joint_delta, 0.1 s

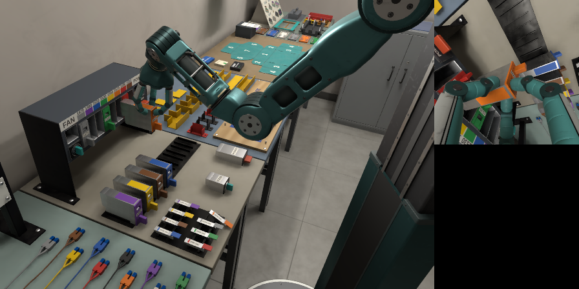R joints 27 28 95 -33 -88 -128, 513 -284 208, 18 -9 -98, -9 99 -10, 20, tips 0 -20 152, 13 7 150, -18 10 151. Torso joints 811. Base. Camera 395 551 684, -8 -81 -58, -100 4 7

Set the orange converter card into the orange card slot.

R500515470502515511485t500524487i474485481m530482478 B500500500
